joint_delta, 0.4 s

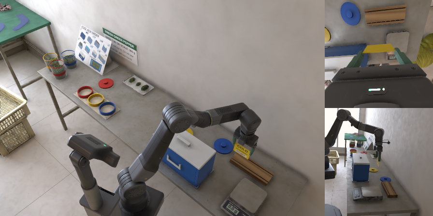R joints 41 39 60 1 78 -24, 469 -435 1100, 6 -3 -100, -29 -96 1, 92. Torso joints 481. Base. Camera -484 -436 2261, 63 31 -71, 44 -90 0

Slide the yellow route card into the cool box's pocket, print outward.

R439353725508396557498
